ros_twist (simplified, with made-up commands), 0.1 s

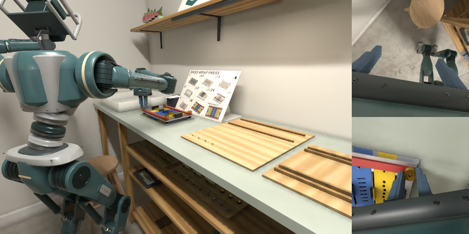R 487 -167 56, 0 0 -100, 22 98 0, 23. L 364 370 236, 0 0 -100, 0 -100 0, 110. Base. Camera -602 -726 327, 92 29 -28, 29 -96 -3

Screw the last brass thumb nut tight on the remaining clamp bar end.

right_twist: {linear: {x: 0.000, y: -0.004, z: -0.001}, angular: {x: -0.01, y: 0.00, z: -2.08}}
right_gripper: {position: 0.013}
left_twist: {linear: {x: 0.000, y: 0.000, z: 0.000}, angular: {x: 0.00, y: 0.00, z: 0.00}}
left_gripper: {position: 0.110}
cmd_vel: {linear: {x: 0.000, y: 0.000}, angular: {z: 0.00}}
